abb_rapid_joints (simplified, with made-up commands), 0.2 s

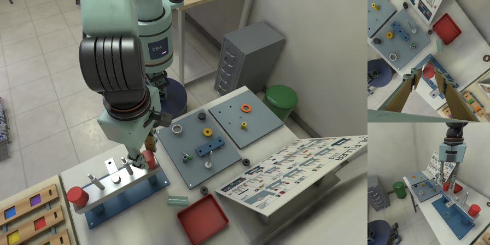R joints 25 43 81 0 56 -65, 840 -371 194, 0 0 -100, 64 -77 0, 47. Torso joints 153. Base. Camera 1126 -412 764, -48 28 -83, 50 86 0
MoveAbsJ [24.6,42.7,80.9,0.1,56.3,-64.7], v10, fine, tool0;
g_MoveTo 47.1;
Set_torso [153.3];
Set_base [0.0,0.0,0.0];

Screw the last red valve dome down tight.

g_MoveTo 34.1;
